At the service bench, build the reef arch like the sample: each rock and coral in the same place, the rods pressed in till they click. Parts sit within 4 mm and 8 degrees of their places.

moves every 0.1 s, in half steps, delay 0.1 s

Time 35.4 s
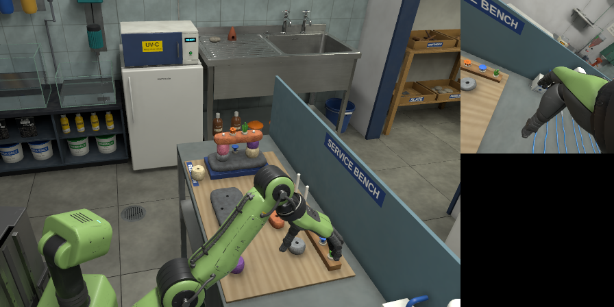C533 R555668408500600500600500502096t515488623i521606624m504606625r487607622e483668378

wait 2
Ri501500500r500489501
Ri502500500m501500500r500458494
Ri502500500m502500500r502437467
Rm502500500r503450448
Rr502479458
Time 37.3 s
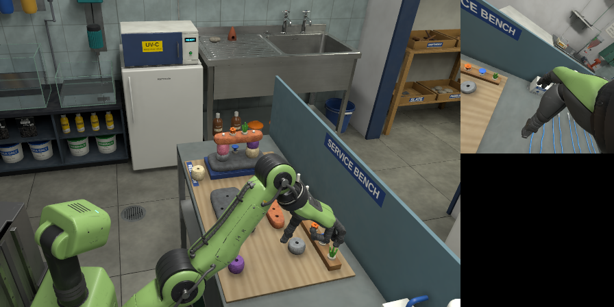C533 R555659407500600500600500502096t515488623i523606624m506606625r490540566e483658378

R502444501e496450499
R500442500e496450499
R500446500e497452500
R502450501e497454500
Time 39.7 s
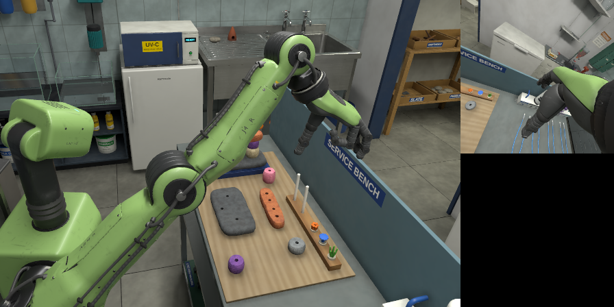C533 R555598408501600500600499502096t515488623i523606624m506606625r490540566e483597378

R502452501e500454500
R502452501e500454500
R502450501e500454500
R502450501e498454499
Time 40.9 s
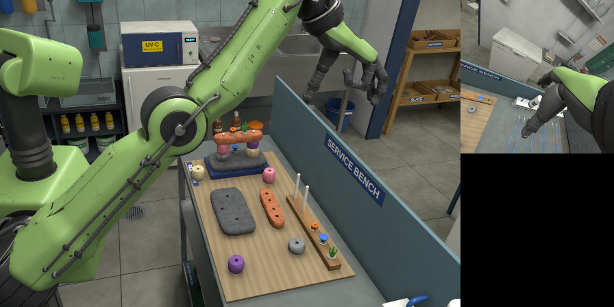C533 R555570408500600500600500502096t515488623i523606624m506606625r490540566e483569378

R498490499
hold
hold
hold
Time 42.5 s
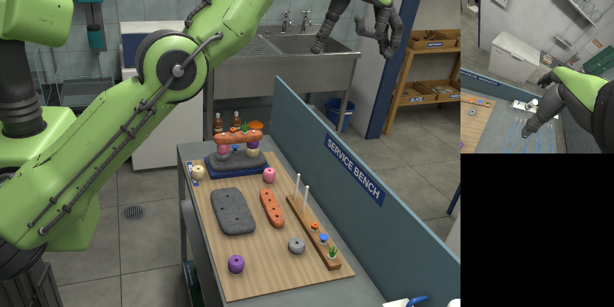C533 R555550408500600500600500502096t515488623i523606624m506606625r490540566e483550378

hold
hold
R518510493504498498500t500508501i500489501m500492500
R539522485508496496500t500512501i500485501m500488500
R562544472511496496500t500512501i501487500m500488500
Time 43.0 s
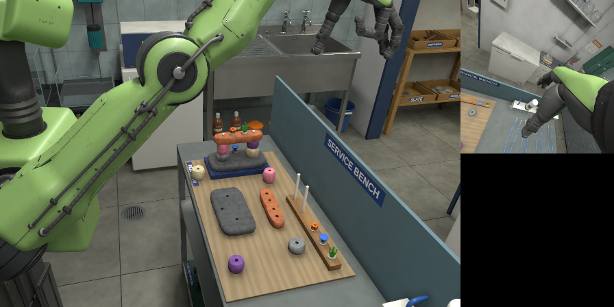C533 R557551407501600502600499503093t515492624i523598626m506602625r490540566e487554377

R572558462514496495500t500512500i501489500m500488500
R568570454515498494500t500513500i500488500m500488500
R558576451514498491500t500512500i500488500m500488500
R544580448510500490500t500511500i500495500m500489500
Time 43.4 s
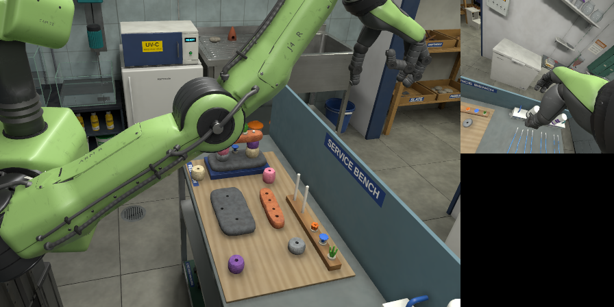C533 R571564399505599511600494505060t515509624i524582625m506586625r490540566e501576371

R536582447509502492500t500504500i500496500m500495500
R525584444507504490500t500503500i500498500m500496500
R518586441504504491500t500502500i500497500
R508588440503504490500t501516498i499492499m500491498r500500498
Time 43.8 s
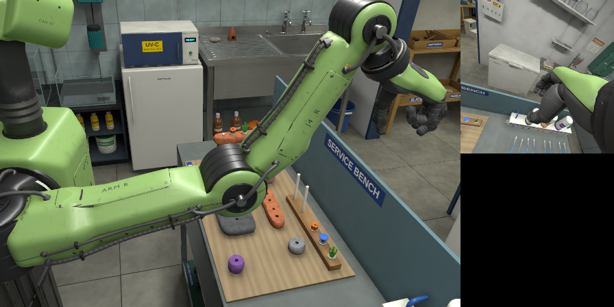C533 R578582388513598518599487503046t515516624i524576625m506577625r490540566e508600366

R499588442502506491500t500504500i500498500m500497500r500500499
R488588443500506493500t500498500i500502500m500502500r500500501
R477586445499506492500r500500501
R468586446497506490500
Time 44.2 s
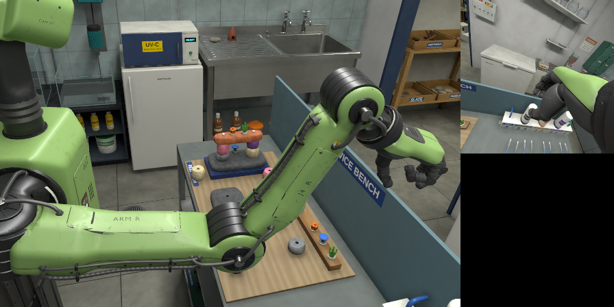C533 R577600376520596518598480499040t515520624i524575625m506575625r490540566e506624360

R460584447496506492500t500498500i500501500
R453580449493506492500
R446578452492504491500
R437574454490504493500
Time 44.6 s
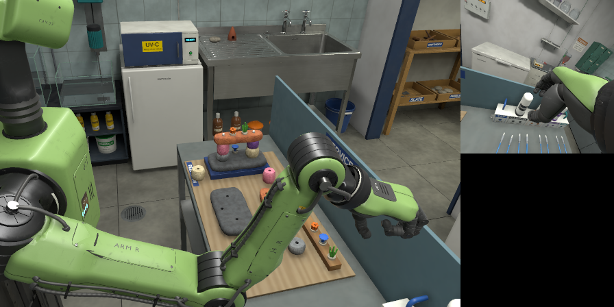C533 R569618365528595514596473495044t515518624i524576625m506577625r490540566e498646355

R430570459490504493500
R423564462490504493500
R420560467489502494500
R417554470488502493500
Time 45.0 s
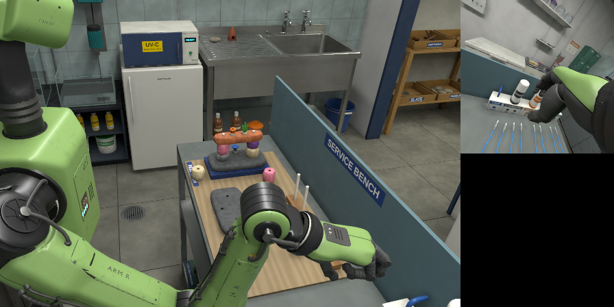C533 R554632356534594507594466495044t515517624i524576625m506577625r490540566e485664349

R421546475489500494500
R436532482491500496500
R456520489494500498500
R476510495
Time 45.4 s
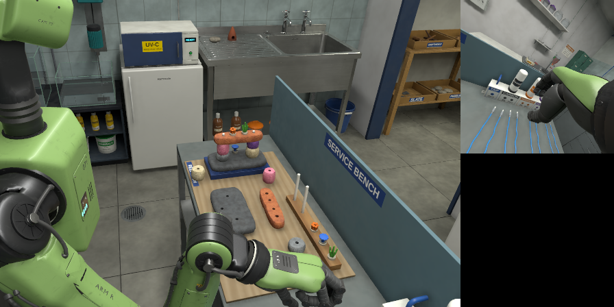C533 R539641351538592500592462497044t515517624i524576625m506577625r490540566e473674345

hold
hold
hold
hold
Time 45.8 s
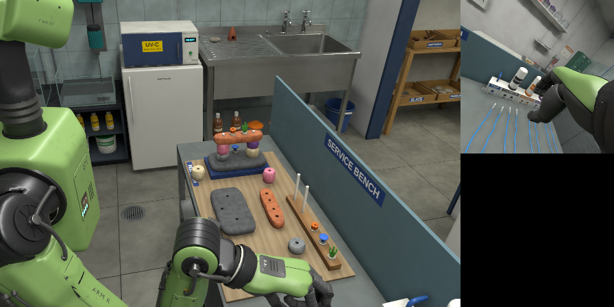C533 R537642350538592499592462497044t515517624i524576625m506577625r490540566e473674345

R500500500 B500500503
B500500508
B500500515
B500500522
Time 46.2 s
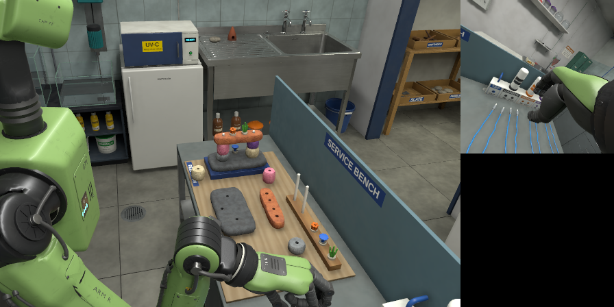C533 R538642353538592500592462499044t515517624i524576625m506577625r490540566e474674346

R500500503 B500500528
B500500534
B500500539
B500500545
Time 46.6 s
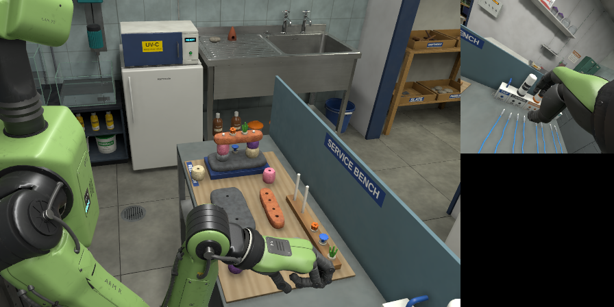C533 R541642366538592504592462508044t515517624i524576625m506577625r490540566e477674353

R502500501 B500500550
B500500556
B500500560
B500500565
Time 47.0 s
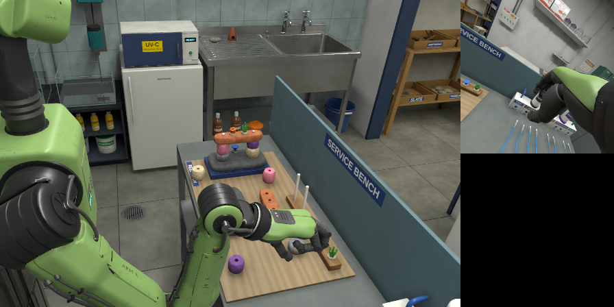C533 R543642388537593510590462523044t515517624i524576625m506577625r490540566e482674365

B500500568
B500500572
R499500502 B500500575
B500500580
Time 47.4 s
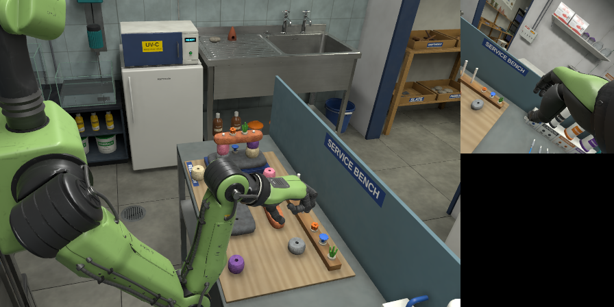C533 R541642416534593517583462541044t515517624i524576625m506577625r490540566e486674381

B500500582
B500500584
B500500586
B500500587
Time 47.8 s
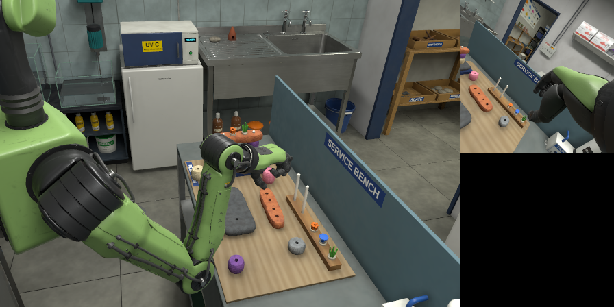C533 R530642448529593525571462560044t515517624i524576625m506577625r490540566e486674401

B500500588
B500500589
B500500588
B500500588
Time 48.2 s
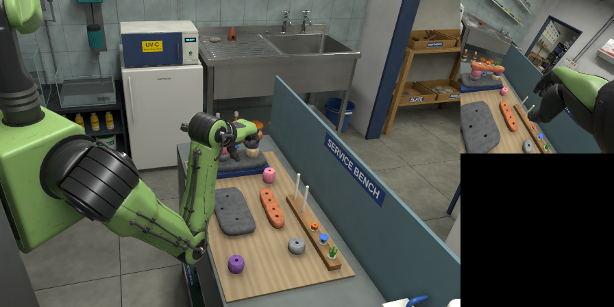C533 R511642478521593531553462576044t515517624i524576625m506577625r490540566e480674421

B500500588
B500500586
B500500585
B500500581
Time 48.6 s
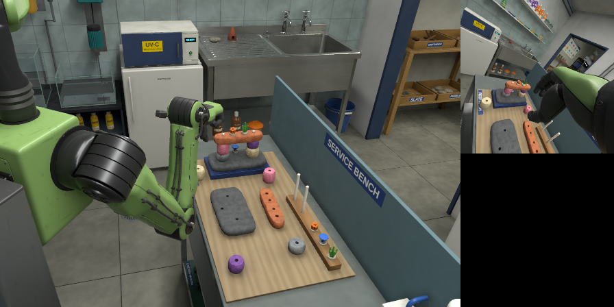C533 R486642502513593536532462587044t515517624i524576625m506577625r490540566e470674438

B500500579
B500500576
B500500573
B500500569
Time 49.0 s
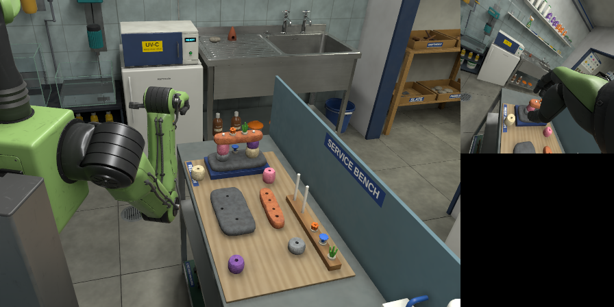C533 R459642517504593538512462592044t515517624i524576625m506577625r490540566e458674451

B500500564
B500500559
B500500554
B500500550
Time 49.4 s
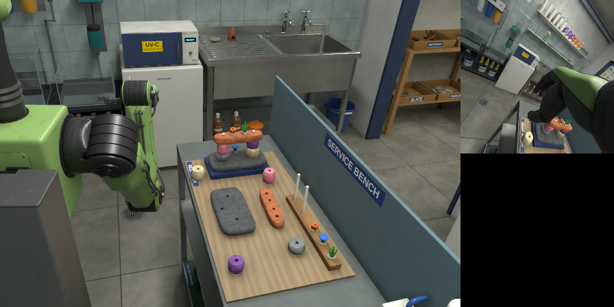C533 R436642524498593538496462592044t515517624i524576625m506577625r490540566e446674460

B500500545
B500500539
B500500532
R501500498 B500500527
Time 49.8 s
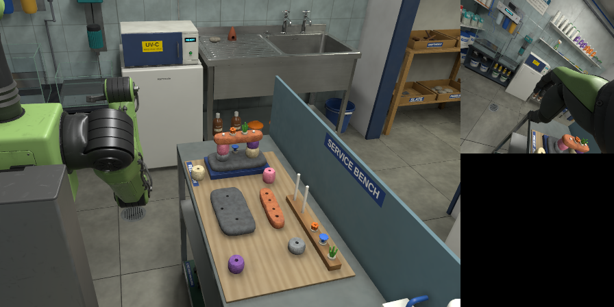C533 R420642526493593537485462591044t515517624i524576625m506577625r490540566e437674464

B500500521
B500500515
R502498501 B500500508
hold
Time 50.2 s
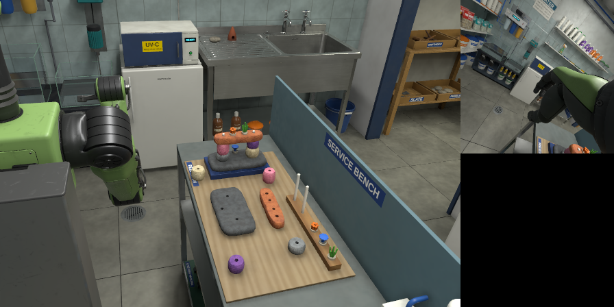C533 R413642527492592537481462590044t515517624i524576625m506577625r490540566e434674465

hold
hold
hold
hold
B504500500
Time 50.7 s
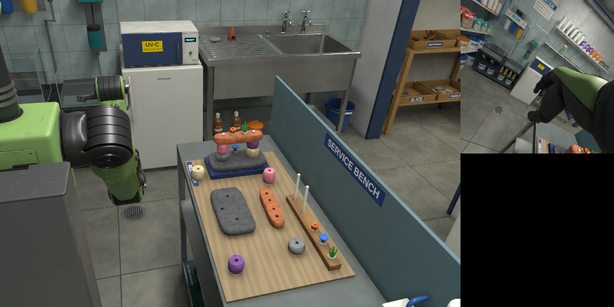C533 R414642527492592537481462590044t515517624i524576625m506577625r490540566e434674465

B512500501
B524500501
B534500502
B544500502
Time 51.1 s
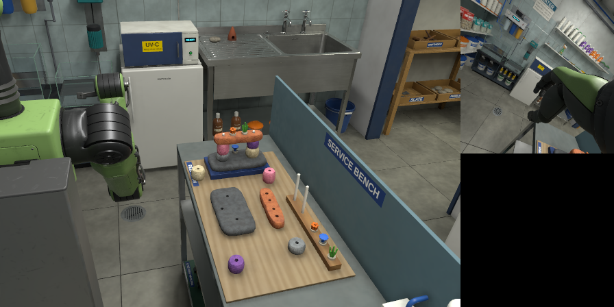C533 R411641535492592537480462590044t515517624i524576625m506577625r490540566e432674474

B552500503
B559500503
B563500503
B567500503
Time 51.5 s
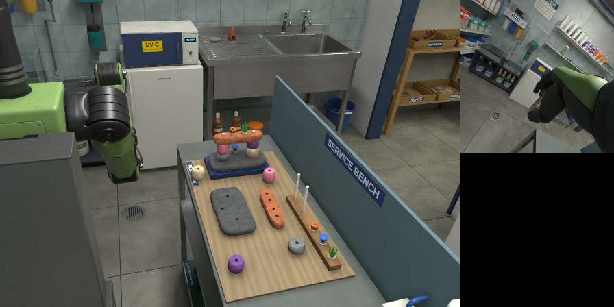C533 R404642558491592537480462590044t515517624i524576625m506577625r490540566e425674497

B570500504
B570500504
B568500504
B564500503
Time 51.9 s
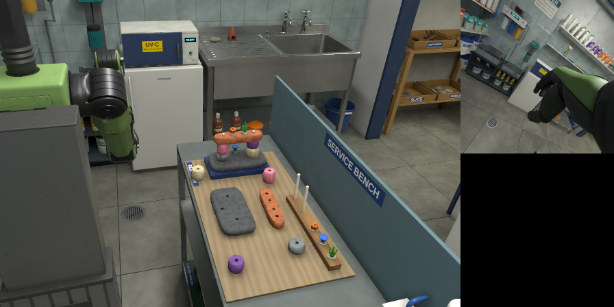C533 R394642587491593537479462590044t515517624i524576625m506577625r490540566e416674525

B559500503
B552500503
B545500502
B536500502
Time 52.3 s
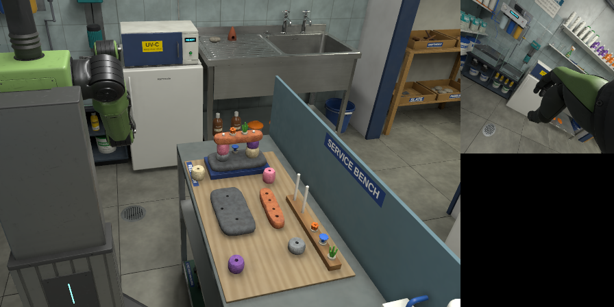C533 R387642607491593537478462590044t515517624i524576625m506577625r490540566e411674543

B526500501
B514500501
B505500499
B500500493
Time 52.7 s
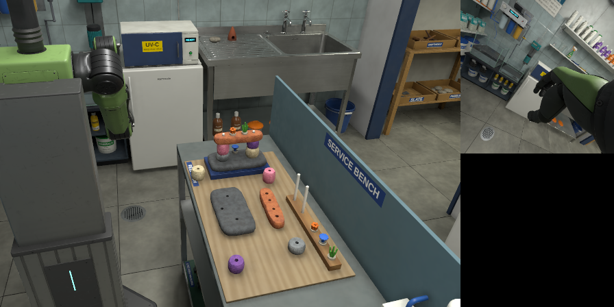C533 R384642616491593537478462590044t515517624i524576625m506577625r490540566e407674555

B499500485
B500500475
B500500467
R502502501 B500500459
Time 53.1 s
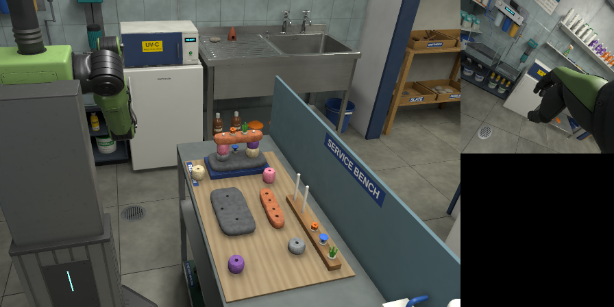C533 R393642615493593537484462591044t515517624i524576625m506577625r490540566e412674553

B500500452
R502498497 B500500445
R501498498500500500500 B500500438
B500500433
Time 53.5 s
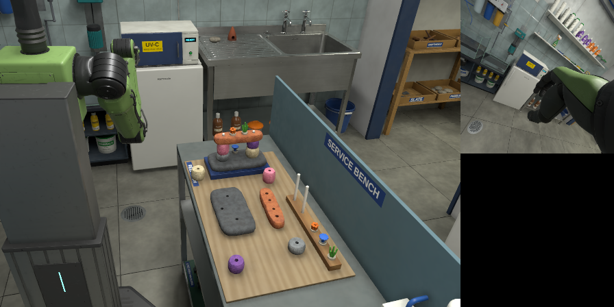C533 R411642612498592538496462592044t515517624i524576625m506577625r490540566e420674549

R502500501 B500500428
B500500424
B500500420
B500500417
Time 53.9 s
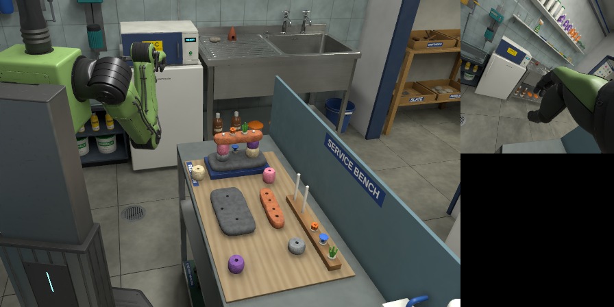C533 R443642601508593537519462591044t515517624i524576625m506577625r490540566e437674536

B500500415
B500500414
B500500415
B500500415
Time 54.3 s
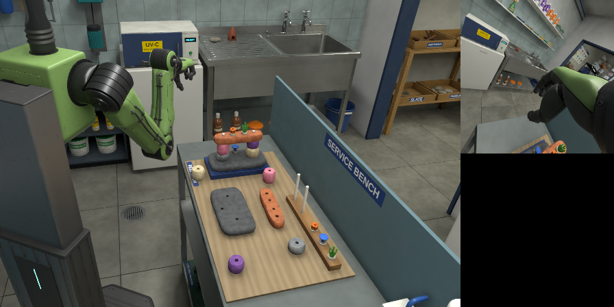C533 R468642585515593535538462584044t515517624i524576625m506577625r490540566e447674525

B500500417
B500500420
B500500423
B500500428
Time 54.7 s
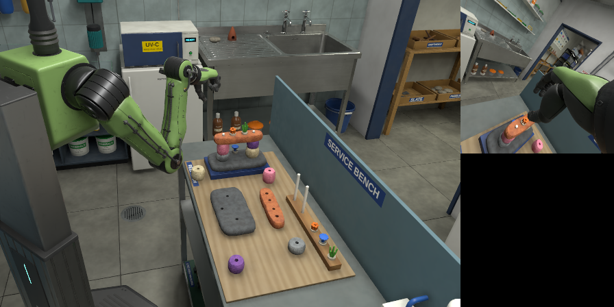C533 R493642558524593529559462571044t515517624i524576625m506577625r490540566e458674503

B500500433
B500500440
B500500446
B499500453
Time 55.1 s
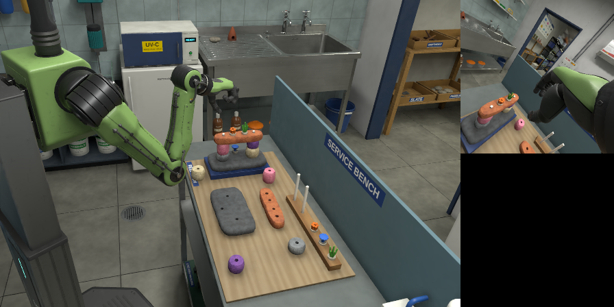C533 R506642536529593525571462560044t515517624i524576625m506577625r490540566e461674489

B499500460
B500500468
R499500502 B500500477
B500500486
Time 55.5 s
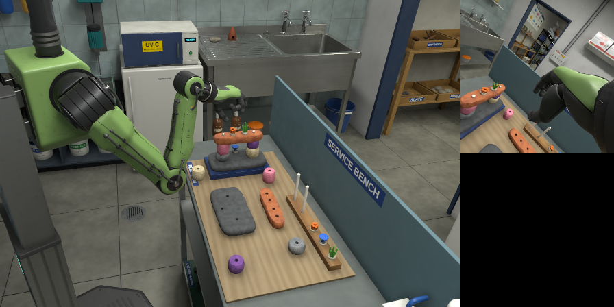C533 R511642523531592522576462552044t515517624i524576625m506577625r490540566e462674481

B500500494
hold
hold
R513506490499506502500t500497500i500503500m500503500
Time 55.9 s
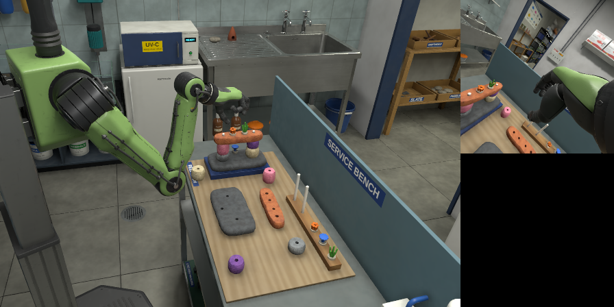C533 R511642522531593521577462551044t515517624i524576625m506577625r490540566e462674480

R530514477499512502500
R548528464498520503500
R562542452496524505500
R570550448496528505500
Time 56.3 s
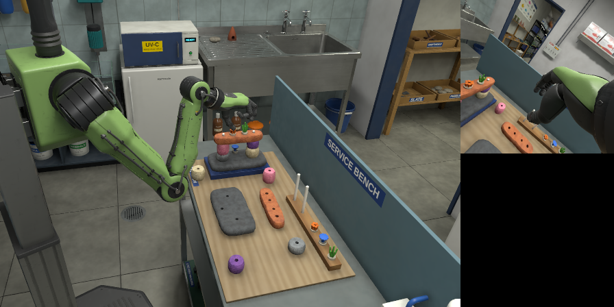C533 R520647515532594515584465542050t515515624i524579625m506580625r490540566e465675469

R571554446496528505500
R571554446496526505500
R571552443496526505500
R572552442496526505500
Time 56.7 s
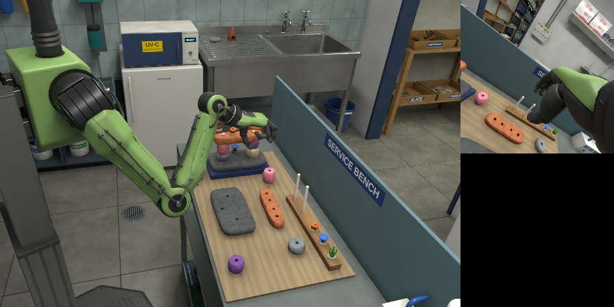C533 R535659504530595507592470525050t515515624i524579625m506580625r490540566e469674454

R572552442496524505500
R571552443496524505500
R571552443498522506500
R572552445498522506500
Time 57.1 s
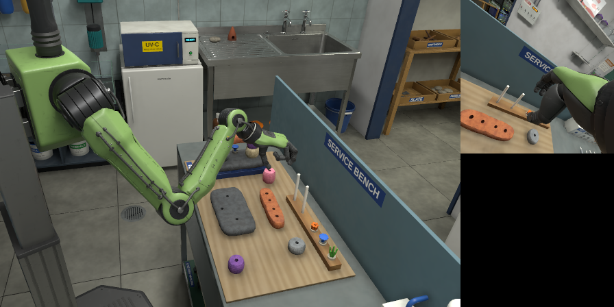C533 R550670492526597500596474509050t515515624i524579625m506580625r490540566e472671444

R574552443498520506500
R572552442498520506500
R572552442499518504500
R571550443499516504500
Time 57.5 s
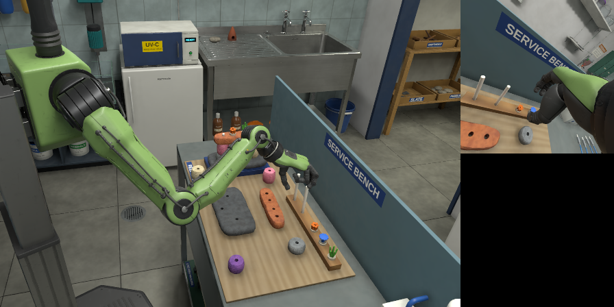C533 R565682480521598495598479495050t515515624i524579625m506580625r490540566e476667441

R571552443498516506500
R568554447498512506500
R565560451499510504500
R552570459500504503500
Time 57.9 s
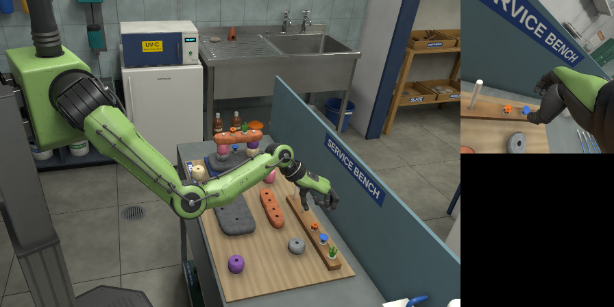C533 R580694469516599493598484486050t515515624i524579625m506580625r490540566e482662443

R535576471499498502500
R517566485500494500500
R505546496
R500524500
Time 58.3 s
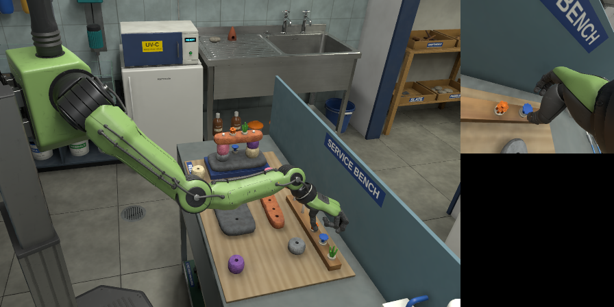C533 R585708464515599493598484488050t515515624i524579625m506580625r490540566e483661446

R497508500500498500500
hold
R500498500
hold
